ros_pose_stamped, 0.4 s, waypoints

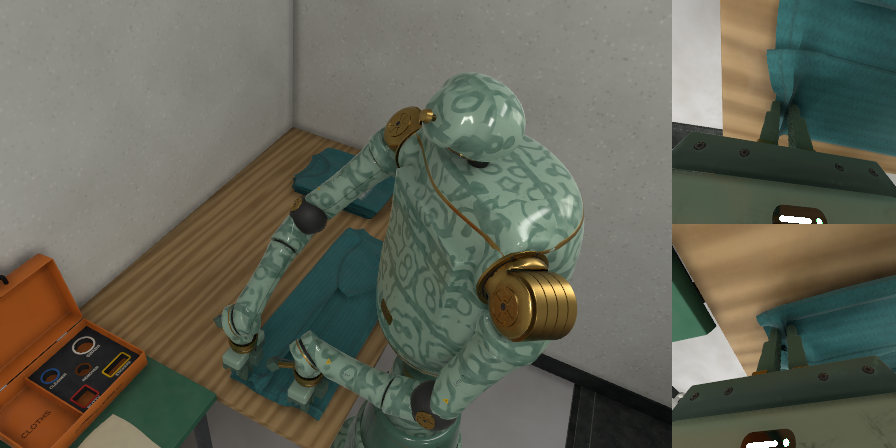R 439 -118 17, 0 0 -100, -69 -73 0, 10. L 312 4 17, 1 0 -100, -68 -73 -1, 12. Base. Camera 498 663 1203, -24 -71 -66, -96 27 6
right_pose: {position: {x: 0.4387, y: -0.1175, z: 0.0168}, orientation: {x: -0.929, y: 0.369, z: 0.000, w: 0.001}}
right_gripper: {position: 0.0101}
left_pose: {position: {x: 0.3116, y: 0.0039, z: 0.0172}, orientation: {x: -0.931, y: 0.365, z: -0.004, w: 0.003}}
left_gripper: {position: 0.0121}
base: {forward: 0.0000, left: 0.0000, turn_left: 0.000}

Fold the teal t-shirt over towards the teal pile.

right_pose: {position: {x: 0.4359, y: -0.1211, z: 0.0145}, orientation: {x: -0.929, y: 0.369, z: -0.001, w: -0.001}}
right_gripper: {position: 0.0094}
left_pose: {position: {x: 0.3080, y: 0.0014, z: 0.0148}, orientation: {x: -0.931, y: 0.365, z: 0.000, w: 0.002}}
left_gripper: {position: 0.0104}
base: {forward: -0.0001, left: 0.0001, turn_left: -0.001}
